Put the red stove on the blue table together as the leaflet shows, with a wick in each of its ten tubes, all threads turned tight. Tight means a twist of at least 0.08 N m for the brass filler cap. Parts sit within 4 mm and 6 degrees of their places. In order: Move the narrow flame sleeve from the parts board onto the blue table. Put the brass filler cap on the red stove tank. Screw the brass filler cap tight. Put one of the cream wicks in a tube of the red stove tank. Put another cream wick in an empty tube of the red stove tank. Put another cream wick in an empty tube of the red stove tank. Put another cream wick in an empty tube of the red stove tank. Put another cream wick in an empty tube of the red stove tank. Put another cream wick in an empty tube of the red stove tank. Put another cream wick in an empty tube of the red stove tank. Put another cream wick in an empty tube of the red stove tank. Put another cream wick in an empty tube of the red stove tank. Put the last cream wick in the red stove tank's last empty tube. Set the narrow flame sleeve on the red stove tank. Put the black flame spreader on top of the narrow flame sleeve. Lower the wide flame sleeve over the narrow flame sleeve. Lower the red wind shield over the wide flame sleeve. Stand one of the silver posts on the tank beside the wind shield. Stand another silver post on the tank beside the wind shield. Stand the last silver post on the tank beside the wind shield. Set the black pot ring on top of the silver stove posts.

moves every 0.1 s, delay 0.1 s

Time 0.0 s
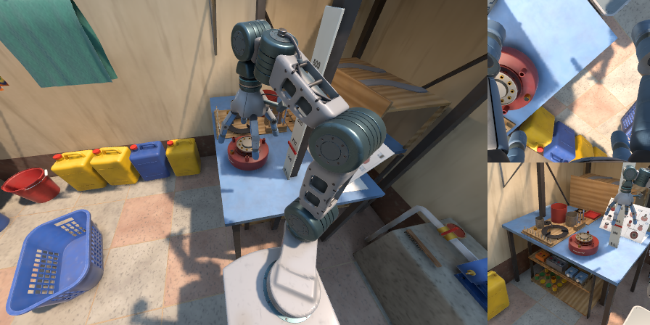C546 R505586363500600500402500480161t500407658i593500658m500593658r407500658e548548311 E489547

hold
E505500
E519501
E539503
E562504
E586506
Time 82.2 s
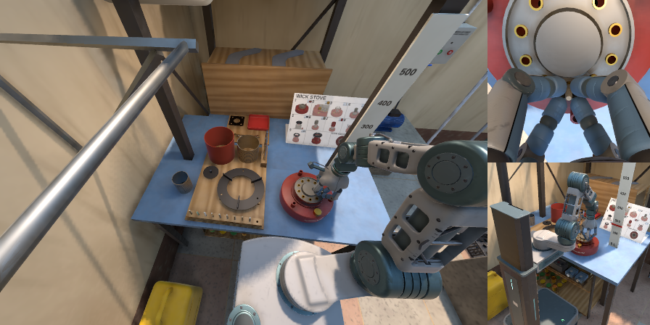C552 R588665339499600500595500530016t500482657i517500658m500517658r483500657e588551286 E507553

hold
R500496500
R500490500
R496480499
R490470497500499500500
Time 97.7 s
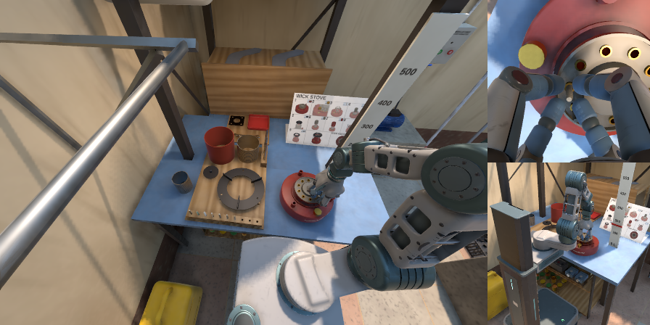C552 R583665333500600500522500598019t500481657i519500658m500519658r481500658e586548283 E507553

R500490500
R497480499500499500500
R493469498500498500500
R482467497500495500500
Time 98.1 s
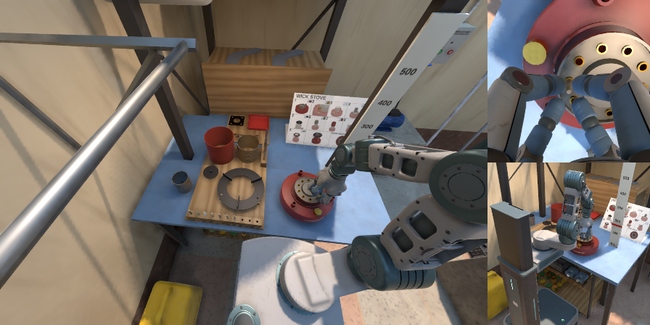C552 R582659333500600500521500598018t500481657i519500658m500518658r481500658e586548279 E507553

R467473494499491500500
R452485492499487500500
R441497490499484500500
R436506488499482500500
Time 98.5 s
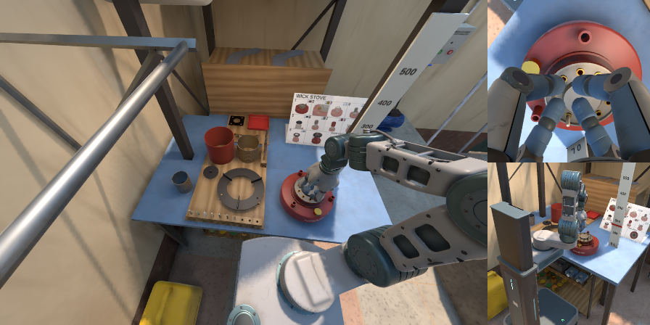C552 R567650330500600500506500600018t500481657i519500658m500518658r481500658e586546272 E507553

R435509488500482500500
R435510488500482501500
R435510488499482501500
R435509489499482501500
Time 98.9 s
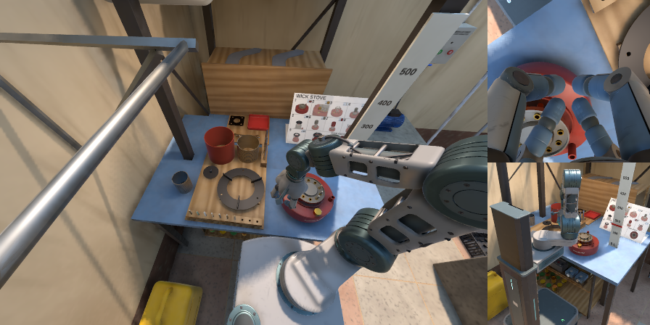C552 R540654325501600500480500598018t500481657i519500658m500518658r481500658e581546280 E507553

R435509489500482501500
R435510488500483501500e457506524
R435512488500483501500e453509521
R440518489500483501500
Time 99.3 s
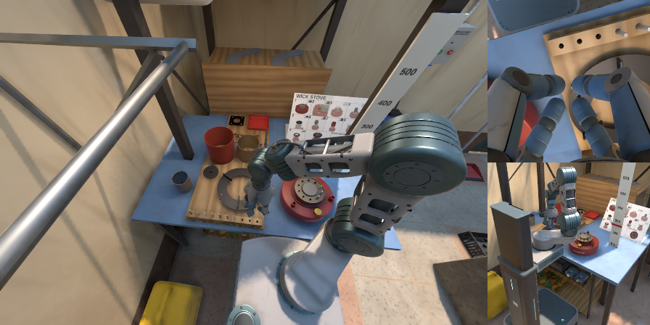C552 R512658319501600500456501590018t500481657i519500658m500518658r481500658e565548292 E507553

R448528491500485501500
R462536494500490501500
R479541497500494501500
R492537499
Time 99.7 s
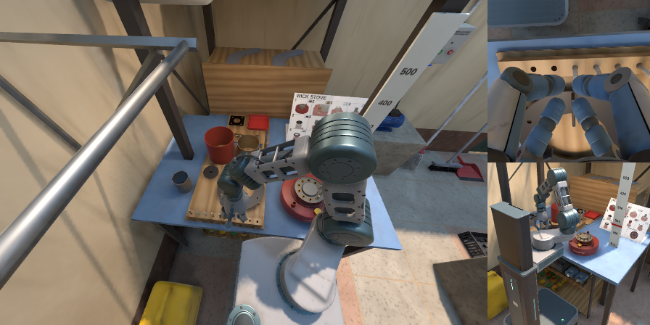C552 R493670315501600500440501580018t500481657i519500658m500518658r481500658e543553300 E507553

R498527501
R500515501
R501506501
hold
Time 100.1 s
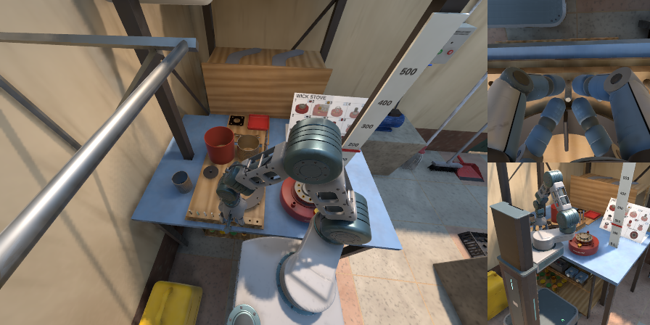C552 R492680315501600500439501579018t500481657i519500658m500518658r481500658e534558302 E507553

hold
hold
R500500500500498500500t500505500i495500500m500495500r505500500
hold
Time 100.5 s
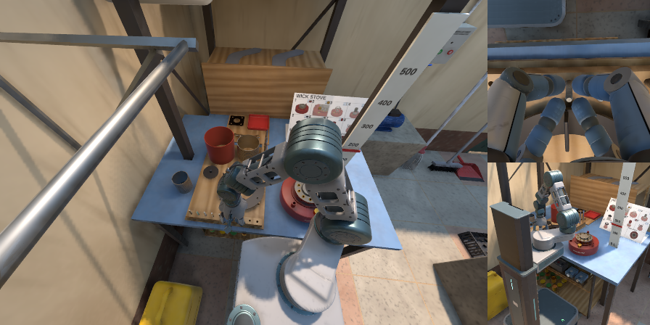C552 R492680315500600500439500579018t500481657i518500658m500518658r481500658e534558303 E507553

Rt500505500i495500500m500495500r505500500
R500500500500501500500t500505500i495500500m500494500r506500500
R500500500500500500500t500505500i495500500m500495500r505500500
R500499500500499500500t500505500i494500500m500494500r506500500
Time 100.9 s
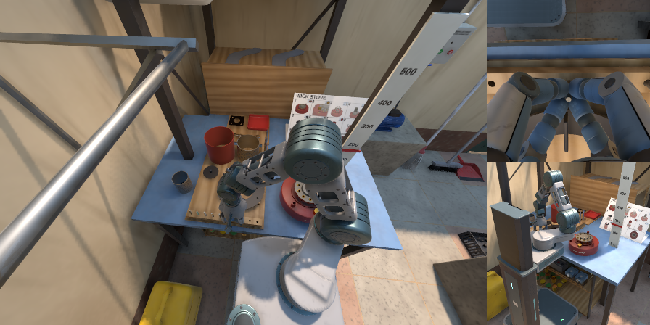C552 R492680315500600500438500579006t500488658i513500658m500512658r487500658e534558303 E507553

R500494500500500500500t500502499i497500498m500496498r503500498
R501486500500502500500t500505497i493500495m500492495r508500495
R503473501t500508495i488500493m500487492r512500493
R507463502500502500500t500509495i487500493m500486492r513500493
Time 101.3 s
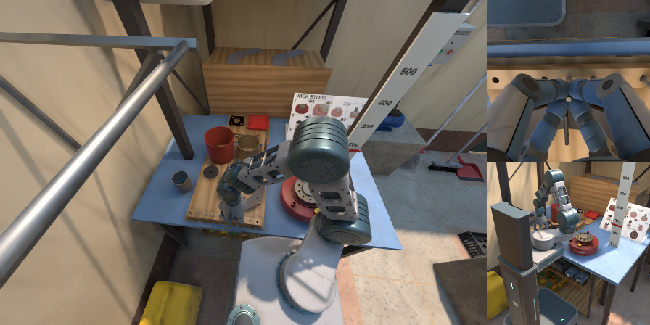C552 R492676315500600500439500579004t500489658i511500658m500511658r489500658e536557302 E507553

R519460507500504500500r513500493
R533462513500507499500
R547472519500510499500
R556482522500512499500
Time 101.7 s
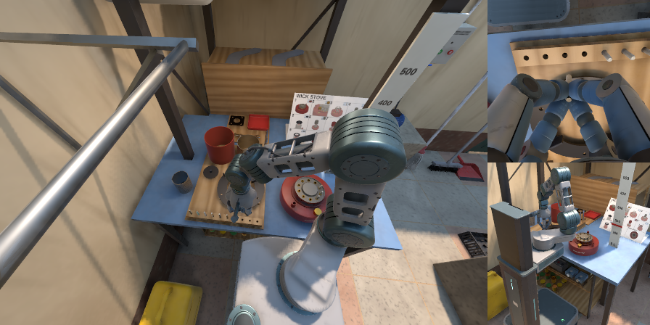C552 R501660319500600500445500583003t500489658i511500657m500511658r489500658e551550298 E507553

R561489523500513500500
R562491523500513500500
R561492523500513499500
R560492524500513499500
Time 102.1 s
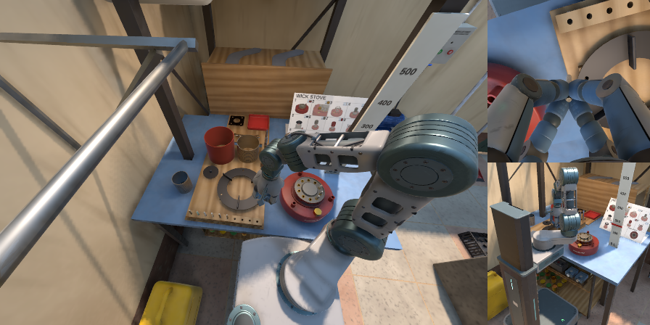C552 R527655329499600500461499592003t500489657i511500657m500511658r489500658e569547292 E507553

R560492524500513499500
R561492523500513499500
R560492523500513499500
R560492523500513499500
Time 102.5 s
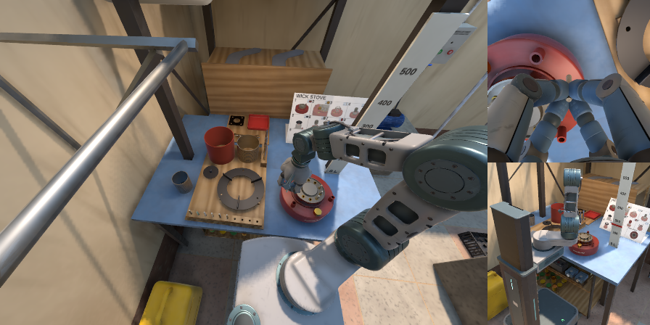C552 R552652339500600500479500598003t500489657i511500657m500511658r489500658e578547286 E507553

R560493524500513499500
R559495523500512499500
R551502520500511499500e512506512
R541509516501509499500
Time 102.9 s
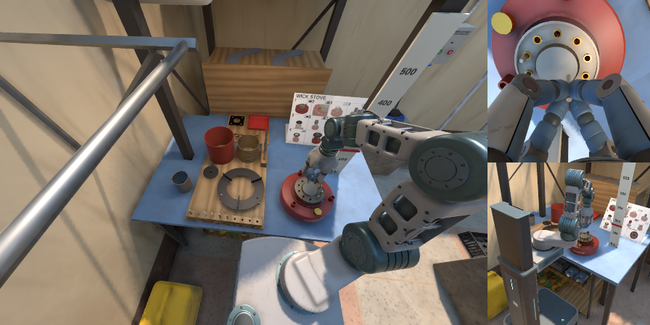C552 R577649349500600499497501600003t500489657i511500657m500511658r489500658e583547287 E507553

R525514509501505499500
R510513505501502500500
R502508502
R500503500
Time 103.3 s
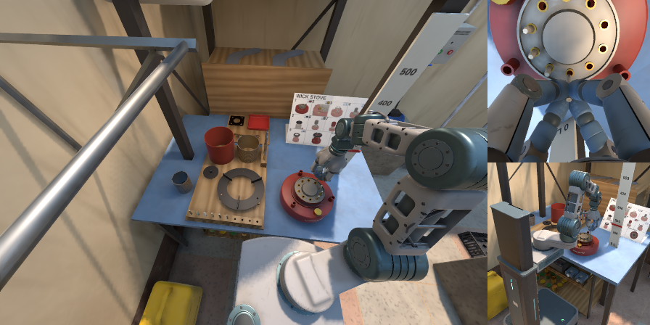C552 R586655353500600499504501600003t500489657i511500657m500511658r489500658e586550292 E507553

hold
R499500500500500499500
hold
hold
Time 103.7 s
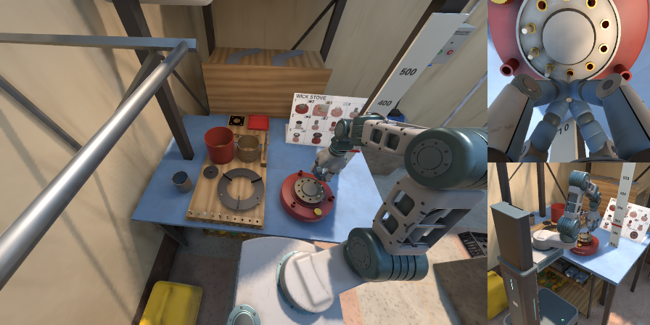C552 R586655353500600500504500600003t500489657i511500657m500511658r489500658e586550293 E507553

R499503500
R499506500
R500508500
R500510500
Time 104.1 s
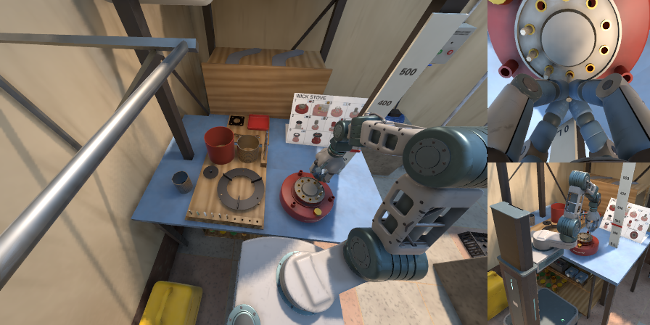C552 R586656353501600500504500600003t500489657i511500657m500511658r489500658e586550293 E507553

R500515500
R500518500
R500517500
R500513500t500506497i491500496m500490495r510500495
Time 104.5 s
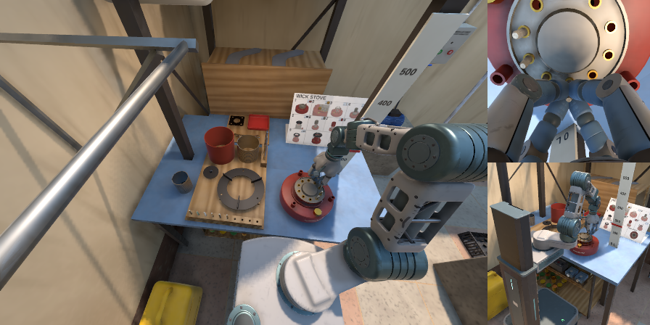C552 R586663353501600499504501600003t500489657i511500657m500511658r489500658e586552297 E507553

R500507500t500502499i497500498m500496498r503500498
Rt500499500i501500500m500501500r499500500
Rt500497500i503500500m500503500r497500500
Rt500495500i505500500m500505500r495500500
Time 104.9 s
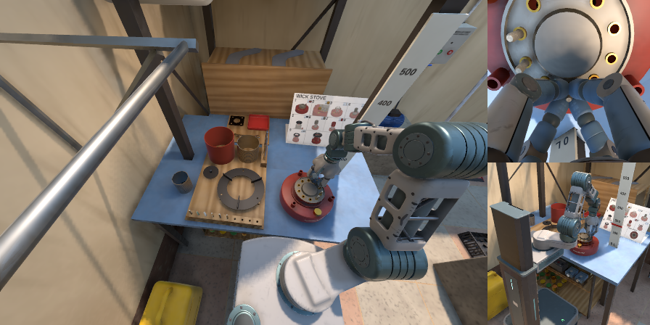C552 R586665353501600500504500600006t500488658i512500658m500512658r488500658e586553299 E507553

Rt500493499i507500499m500507499r493500499
Rt500495500i505500500r495500500
Rm500503500
R500496500
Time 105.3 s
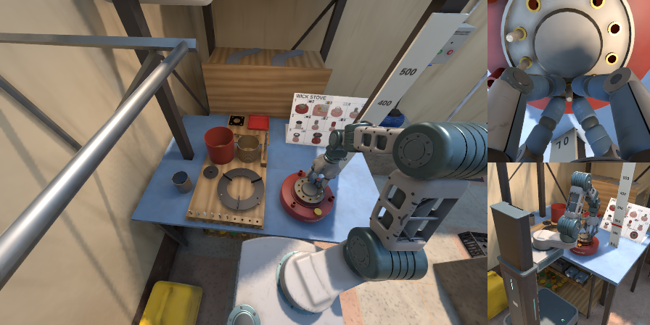C552 R586665353501600500504500600018t500482657i518500657m500519657r482500657e586553299 E507553

R500490500
R496480499m500499500
R491470497500499500500
R479469493500496500500
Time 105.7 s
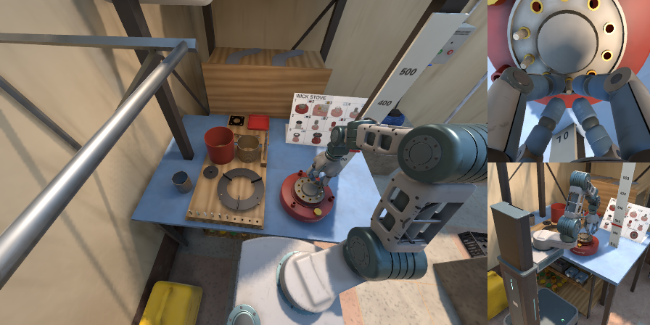C552 R585660353501600500504500600019t500481658i519500658m500519658r481500658e585551296 E507553

R464475487500493500500
R450487483499490500500
R442497480499489500500
R438505479499488501500
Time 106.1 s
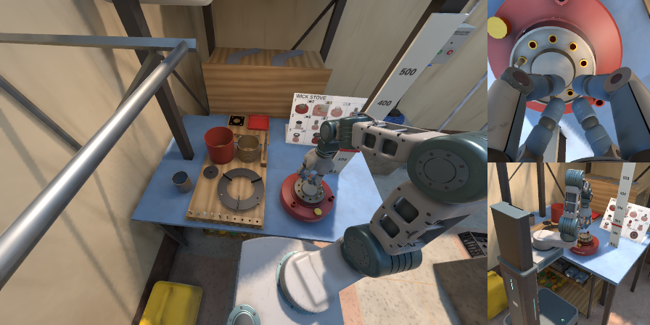C552 R569651347501600500493500600018t500481658i519500658m500518658r481500658e582548287 E507553

R437507479499488501500
R437507479499488501500
R437507479500488501500
R438507478500488501500
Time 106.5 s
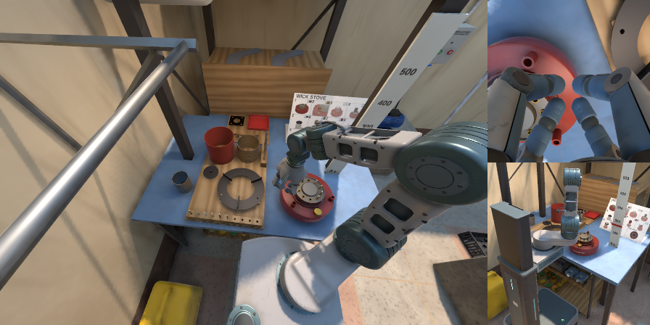C552 R542654338501600500475500597018t500481658i519500658m500518658r481500658e576547288 E507553

R438507478500488500500
R438508479500487500500e469506515
R438508479499487501500
R439508478499488501500
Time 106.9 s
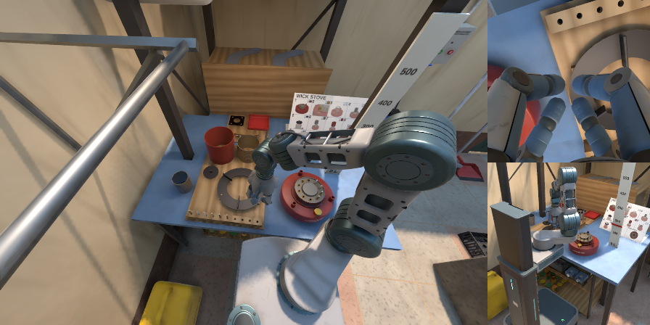C552 R516657328501600500458500591018t500481658i519500658m500518658r481500658e565548294 E507553

R438509479500488501500
R442516480500489501500
R450526483500490501500
R464535488500493501500
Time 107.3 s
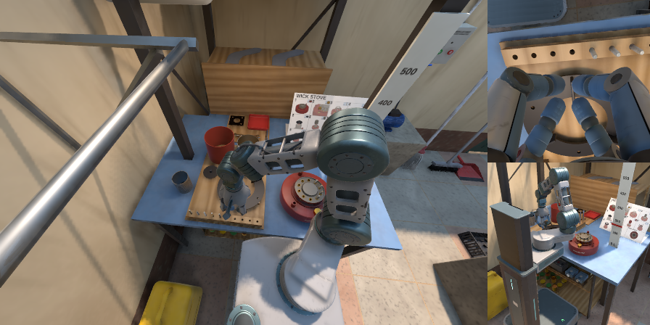C552 R491662319501600500444501583018t500481658i519500658m500518658r481500658e547551300 E507553

R479541494500496501500
R492537498
R499526500
R501515501
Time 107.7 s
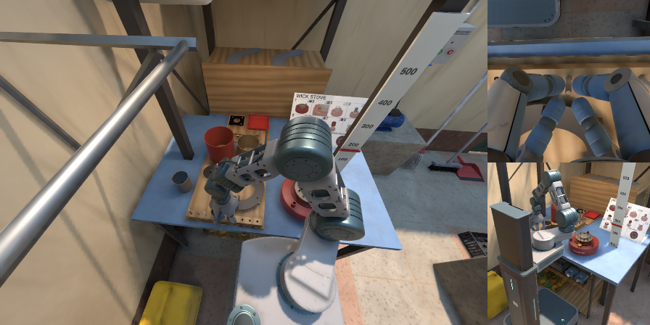C552 R483678316501600500439501579018t500481658i519500658m500518658r481500658e530558303 E507553

hold
hold
hold
hold
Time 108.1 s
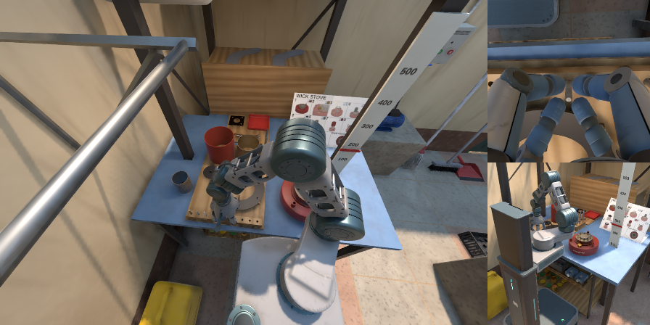C552 R483680316500600500439500580018t500481658i519500658m500518658r481500658e528560304 E507553

R500500500500498500500t500505500i495500500m500495500r505500500
hold
Rt500506500i495500500m500494500r506500500
R500500500500501500500t500506500i495500500m500494500r506500500
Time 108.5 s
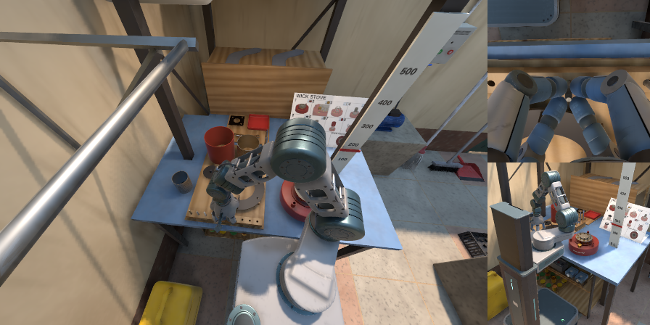C552 R483680316500600500438500578010t500485658i515500658m500514658r485500658e528560304 E507553

R500500500500500500500t500506500i495500500m500494500r506500500
R500499500500499500500t500501500i494500500m500499500r506500500
R501495500500500500500t500503498i497500498m500496498r503500498
R501488500500502500500t500506496i493500495m500491495r508500495
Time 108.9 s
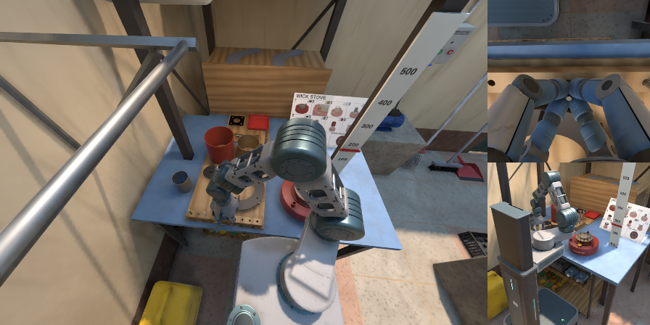C552 R483680316500600500438500578006t500488659i512500659m500513659r488500659e528560304 E507553

R501475500t500509495i489500493m500486492r512500492
R503464500t500510495i487500493m500485492r514500492
R513458502
R525458504500499500500
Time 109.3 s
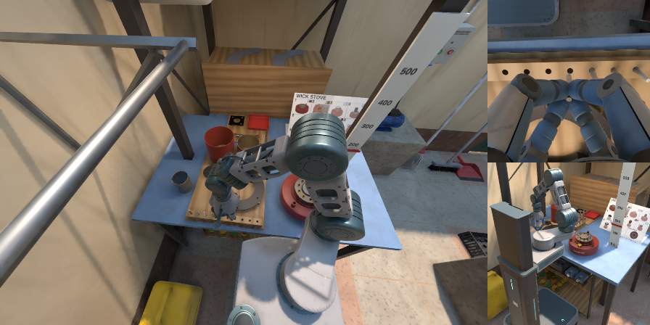C552 R484668316500600500439500579003t500490657i511500657m500511658r489500658e535555302 E507553

R540466506
R553477508500499499500
R560486509500498499500
R562490510
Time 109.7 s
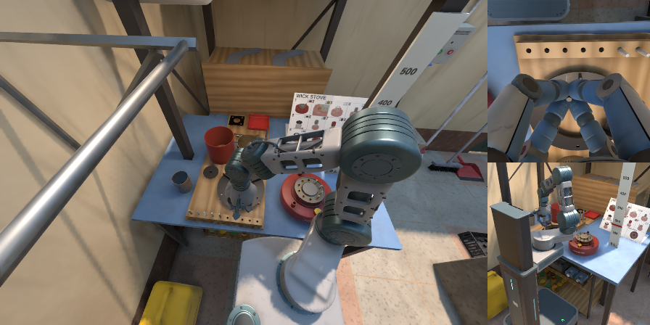C552 R502655320499600500438499578003t500490657i511500657m500511658r489500658e554549297 E507553

R562492510499498499500
R562493509
R562493509500498499500
R563493509
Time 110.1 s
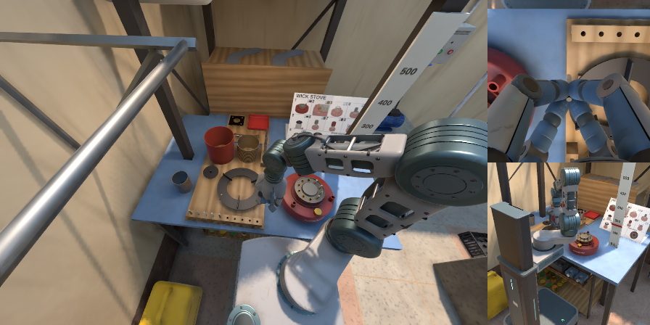C552 R528652324499600500436500577003t500490658i511500657m500511658r489500658e573546288 E507553

R562493510500499499500
R562493510500498499500
R562495510
R560497509500499499500
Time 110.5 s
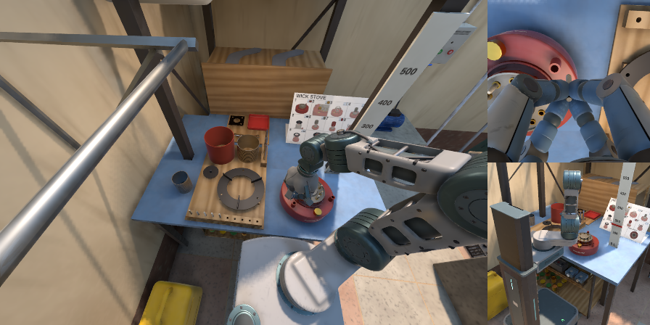C552 R555649328499600500434500575003t500490658i511500657m500511658r489500658e584546275 E507553

R551504508500499499500
R539512507
R523515505500499499500
R510513502
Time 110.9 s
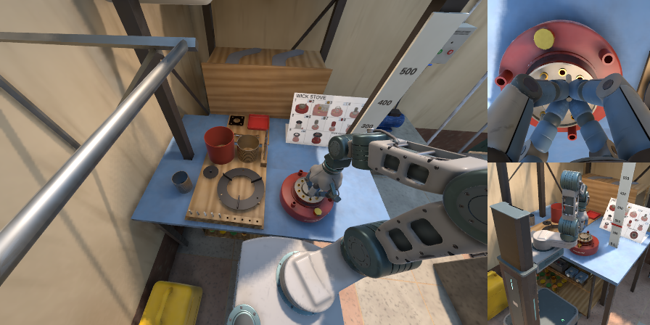C552 R574652331499600499433500574003t500490658i511500657m500511658r489500658e585546272 E507553

R503508501
hold
hold
hold
R499503500
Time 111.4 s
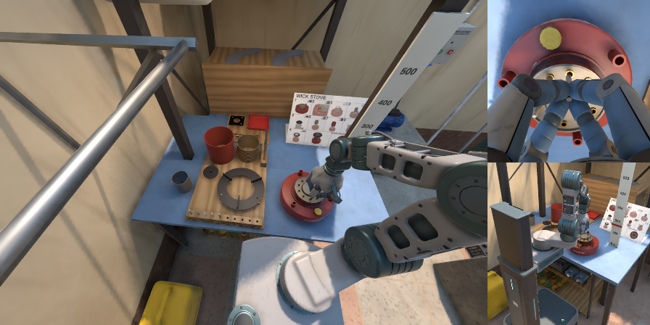C552 R576654332500600500432500574003t500490657i511500657m500511658r489500658e585546275 E507553

R499506501
R499508501
R500510501
R500515500e502503509
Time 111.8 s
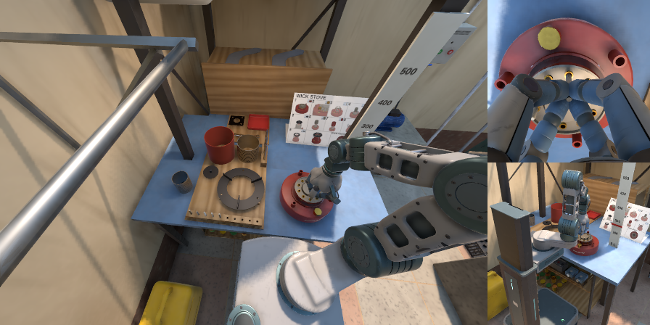C552 R575656332500600500432500574003t500490658i511500657m500511658r489500658e584546277 E507553

R500518500e501504511
R500517498
R500514500t500506497i491500495m500489494r510500495
R500507500t500502499i497500498m500496498r503500498
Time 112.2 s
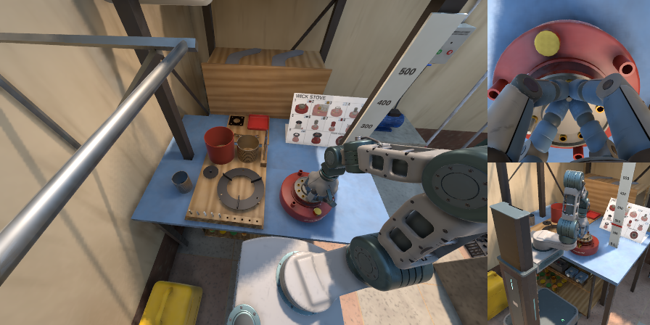C552 R575663332500600500432501574003t500490658i511500657m500511658r489500658e584548282 E507553

Rt500499500i501500500m500501500r499500500
Rt500497500i503500500m500503500r497500500
Rt500495500i505500500m500505500r495500500
Rt500492499i508500499m500507499r493500499
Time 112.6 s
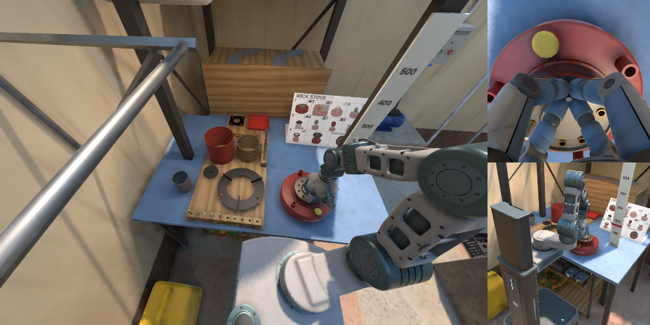C552 R575665332500600500432500574006t500488658i513500658m500513658r487500658e584548283 E507553

Rt500495500i505500500r495500500
Rm500503500
R500497500
R500491500
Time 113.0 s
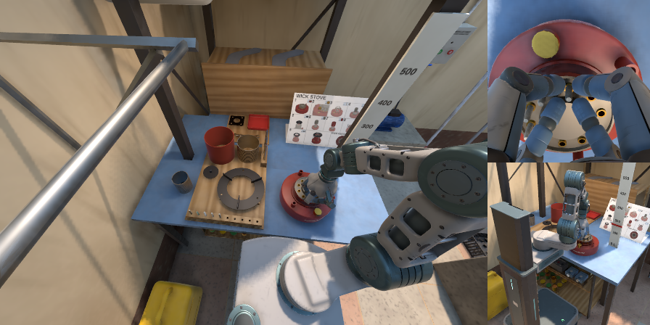C552 R575665332500600500432500574019t500481658i519500657m500519657r482500658e584548283 E507553

R498481500m500499500
R493471500
R482468498
R469473496
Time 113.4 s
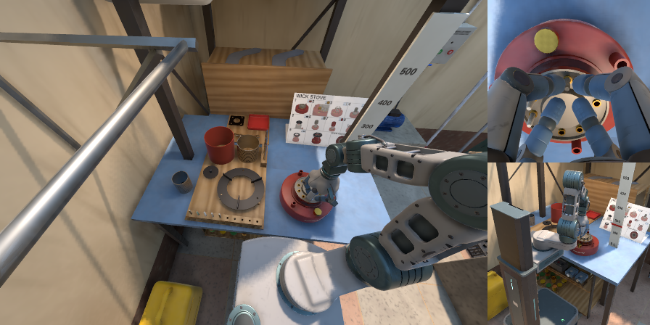C552 R574658332500600500432500574019t500481658i519500657m500519658r481500658e585547277 E507553

R455483494
R444495493
R439504492
R437508492
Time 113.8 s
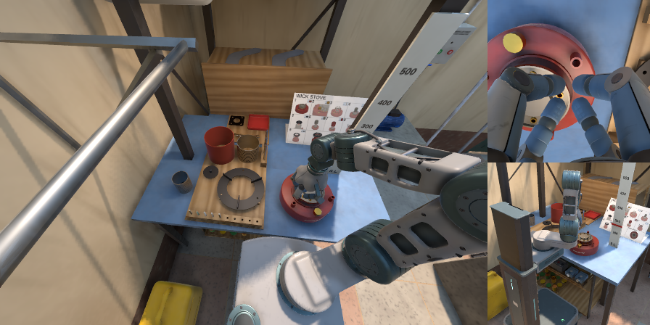C552 R557650329501600500433500574018t500481658i519500657m500518658r481500658e584546275 E507553

R437508492500500501500
R437508491e470503525
R437508491e465505524
R437508491e462507524
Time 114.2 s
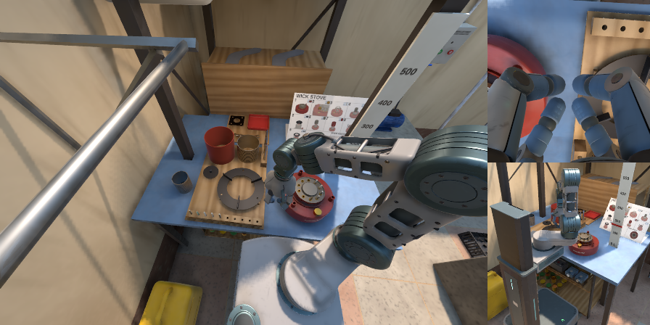C552 R530653325501600500433500574018t500481658i519500657m500518658r481500658e574547286 E507553

R437509493
R437509492
R438509491
R438511492
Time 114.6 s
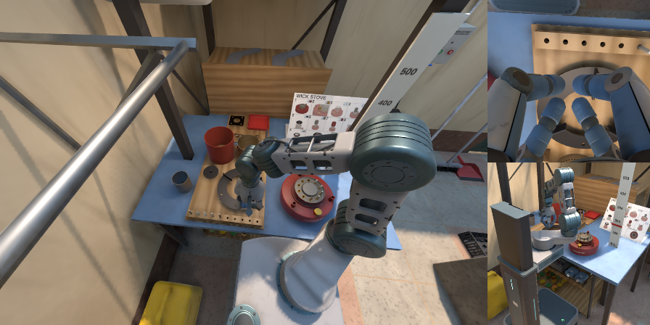C552 R504657321501600500433501574018t500481658i519500657m500518658r481500658e556550296 E507553

R443518494
R452528494
R466536496
R480540498e471523505
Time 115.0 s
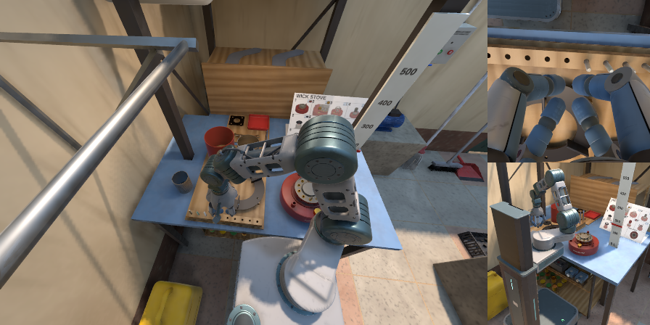C552 R480665318501600500433501574018t500481658i519500657m500518658r481500658e536557302 E507553

R492535500e482519503
R499525501e489512503
R501514501
hold
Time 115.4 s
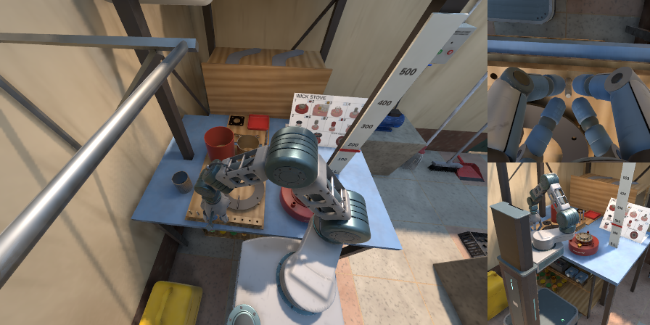C552 R474679317501600500433500574018t500481658i519500657m500518658r481500658e525565304 E507553

hold
hold
R500500501
hold
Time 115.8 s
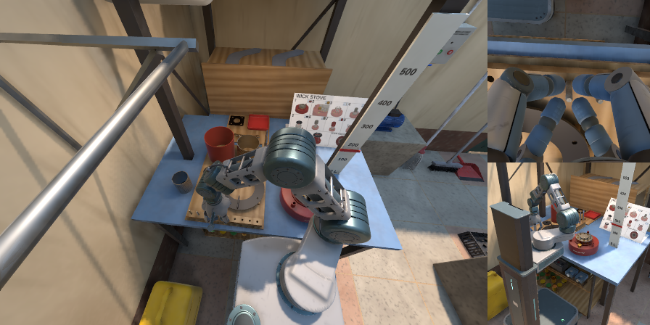C552 R475680317500600500433500574018t500481658i519500657m500518658r481500658e525565304 E507553

hold
R500500500500499500500t500505500i495500500m500494500r506500500
R500500500500498500500
Rt500506500i495500500m500494500r506500500
R500500500500501500500t500506500i495500500m500494500r506500500
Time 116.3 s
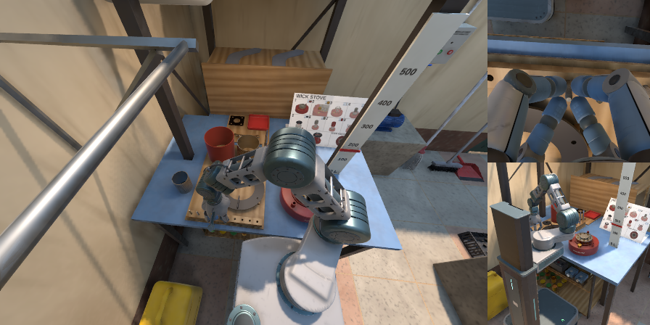C552 R475680317500600500432500573011t500485658i516500658m500515658r485500658e525565304 E507553

R500500500500501500500t500506500i495500500m500494500r506500500
R500499500500499500500t500501499i495500500m500499499r507500499
R500495500500499500500t500503498i497500499m500496498r504500498
R501488500500502500500t500506497i493500496m500491495r508500495
